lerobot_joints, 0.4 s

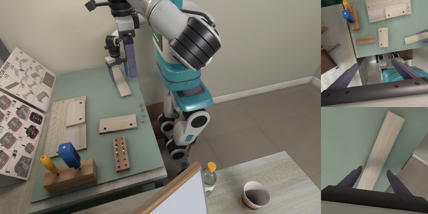R joints 54 64 -73 122 -111 85 123, 356 -272 829, 0 1 -100, -92 -40 0, 94. L joints 144 54 -99 118 135 -105 68, 292 220 1202, 0 0 -100, 0 -100 0, 128. Torso joints 384. Base. Camera 318 809 1534, -15 -71 -69, -97 24 -4
{"right_j1.pos": 53.6, "right_j2.pos": 64.1, "right_j3.pos": -72.5, "right_j4.pos": 122.0, "right_j5.pos": -111.0, "right_j6.pos": 84.6, "right_j7.pos": 123.0, "right_grip.pos": 73, "left_j1.pos": 143.9, "left_j2.pos": 53.6, "left_j3.pos": -99.1, "left_j4.pos": 117.5, "left_j5.pos": 134.9, "left_j6.pos": -105.3, "left_j7.pos": 67.7, "left_grip.pos": 100, "t1.pos": 383.5, "forward.pos": 0.0, "left.pos": 0.0, "turn_left.pos": 0.0}

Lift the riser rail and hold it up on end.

{"right_j1.pos": 52.3, "right_j2.pos": 67.7, "right_j3.pos": -70.4, "right_j4.pos": 119.3, "right_j5.pos": -109.5, "right_j6.pos": 83.2, "right_j7.pos": 131.2, "right_grip.pos": 74, "left_j1.pos": 144.0, "left_j2.pos": 53.5, "left_j3.pos": -99.1, "left_j4.pos": 117.5, "left_j5.pos": 134.9, "left_j6.pos": -105.3, "left_j7.pos": 67.7, "left_grip.pos": 100, "t1.pos": 383.6, "forward.pos": 0.0, "left.pos": 0.1, "turn_left.pos": 0.0}
